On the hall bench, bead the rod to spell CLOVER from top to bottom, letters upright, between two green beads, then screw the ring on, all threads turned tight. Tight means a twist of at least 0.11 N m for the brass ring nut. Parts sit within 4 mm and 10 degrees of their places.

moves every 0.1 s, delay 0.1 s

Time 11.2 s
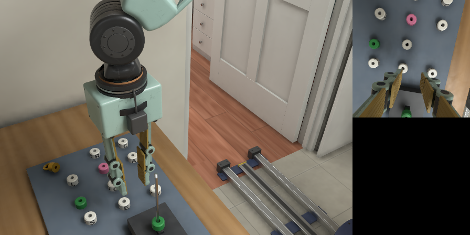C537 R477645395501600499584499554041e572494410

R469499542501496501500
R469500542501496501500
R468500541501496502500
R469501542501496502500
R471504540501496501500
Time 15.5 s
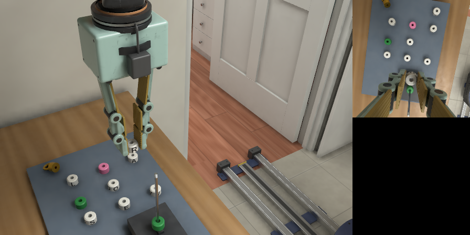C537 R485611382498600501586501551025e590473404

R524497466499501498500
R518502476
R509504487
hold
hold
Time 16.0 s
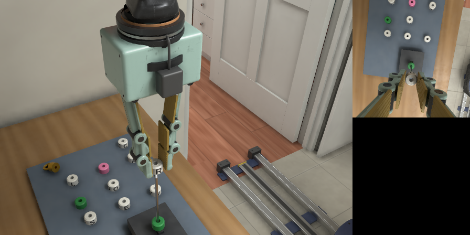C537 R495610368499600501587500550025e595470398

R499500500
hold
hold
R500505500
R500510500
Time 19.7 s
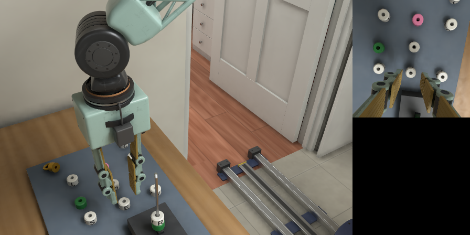C537 R474651389501600500587499549041e569500407

hold
hold
hold
hold
R500510500
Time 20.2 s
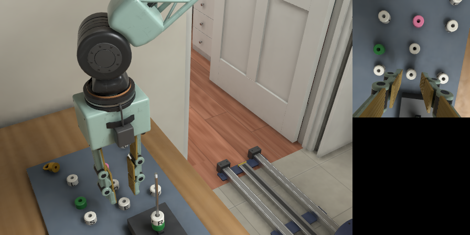C537 R474651389500600500587500549041e570499406

R500520500
R500524500
R500518500
R500509500
R500504500
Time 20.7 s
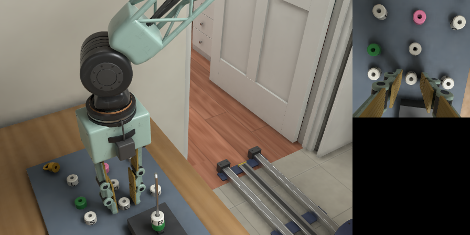C537 R474660389500600500587500549041e567504406

hold
R500500500500500500460
hold
hold
hold
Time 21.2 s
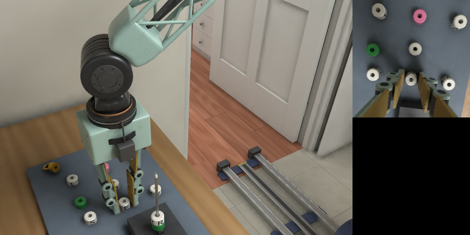C537 R474660389500600500587500549025e567504406

hold
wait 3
R500487500
R500473499
R503460497
R505455495
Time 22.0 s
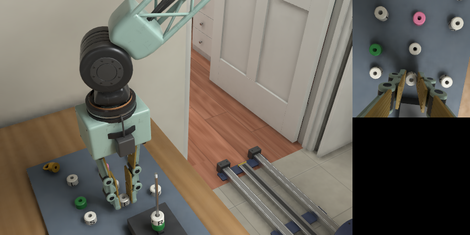C537 R474652389499600500587501549025e570498406

R509452492
R512451489
R513454486
R515454485
R516455484
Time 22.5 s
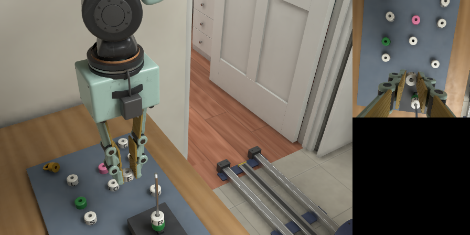C537 R479630384499600500587501549025e580485405

R517458483
R520468479500499499500
R523480476
R522492478
R517499483
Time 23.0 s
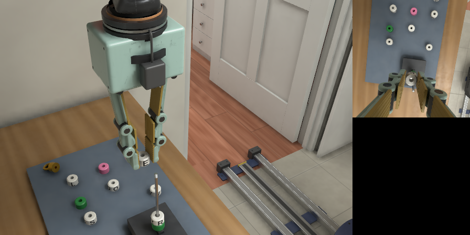C537 R491610372498600500587501549025e594470399

R510503491
R503501497
hold
hold
R500506500
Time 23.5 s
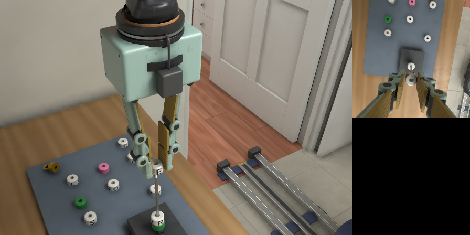C537 R495610369500600500587500549025e595470398

R500511500
R500515500
R500516501
R500524500
R500534500
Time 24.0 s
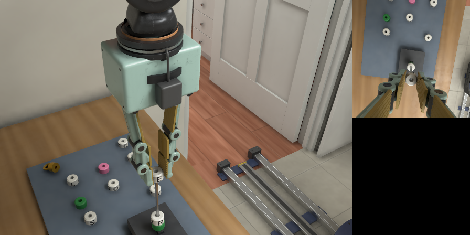C537 R494617369500600500587500549025e591473397

R500544500
R500548500
R499541500
R500530500
R501515500
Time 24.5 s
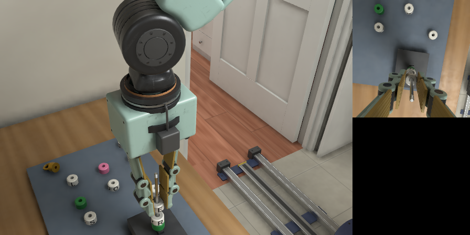C537 R494639369501600500587499549025e583483395

hold
hold
hold
R500500500500500500516
hold
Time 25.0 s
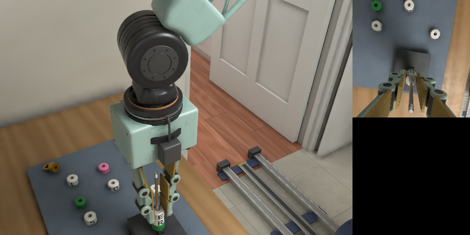C537 R495642369500600500587500549025e583483395

hold
hold
hold
hold
R493500512
R487500525
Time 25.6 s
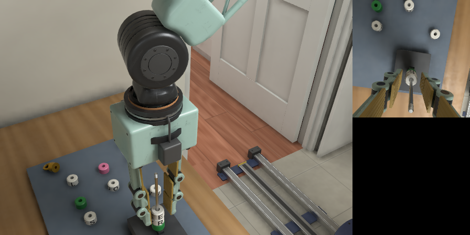C537 R494642370499600500587500550041e583484396

R488503538
R493505544
R500511547500499500500
R504516544
R505518533
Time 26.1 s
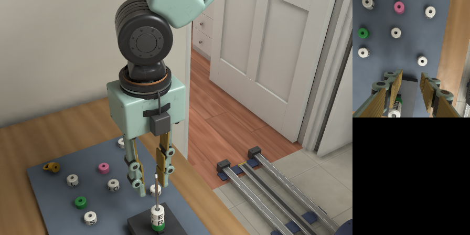C537 R491647393500600499586500550041e579485409

R503516521
R502510510
hold
hold
hold
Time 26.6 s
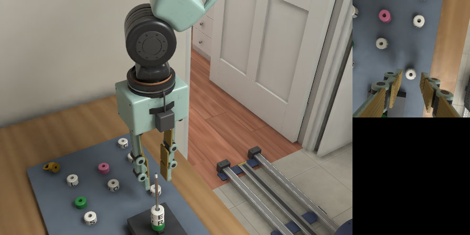C537 R492651399500600500586500550041e578486412

R499510500
R499519500
R499524500
R500518500
R500510500
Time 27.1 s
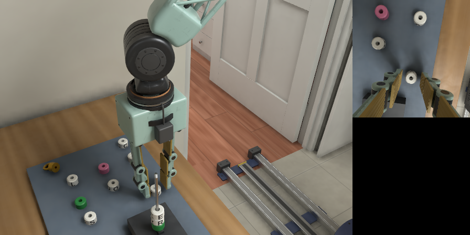C537 R492658399500600500586500550041e575490411

hold
hold
R500499500500500500460
hold
hold
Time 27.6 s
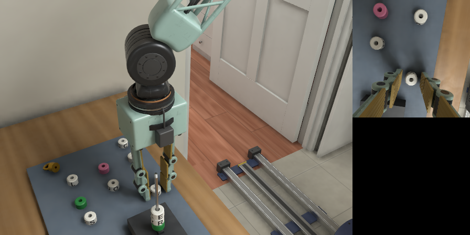C537 R492660399500600500586500550034e574491411

hold
hold
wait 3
R500487499
R500474499
R501460496
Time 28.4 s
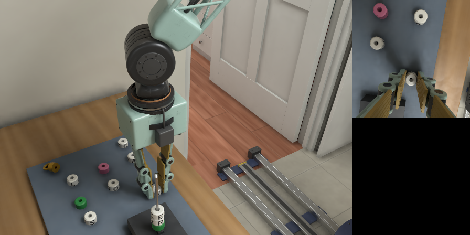C537 R492657399500600500586500550025e576488411

R500455492
R502452487
R502452483
R502454479
R502455477500501499500
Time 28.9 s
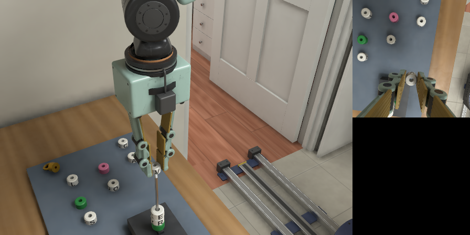C537 R492634393499600500586501550025e585477410

R501455476
R502458474
R503468469
R503481465
R502493468
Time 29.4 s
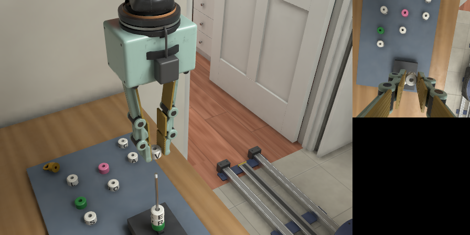C537 R494611377499600501587500549025e594469402

R503500475
R501503486
hold
hold
R500500501
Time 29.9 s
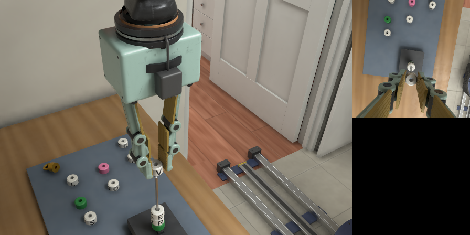C537 R494610369500600501587500549025e594470398

R500501500
R500505500
R500509500
R500512500
R500514500
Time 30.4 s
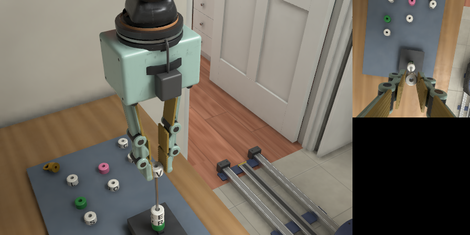C537 R494613369500600500587500549025e593471398

R500520500
R500527500
R500536500
R500542500
R500537500
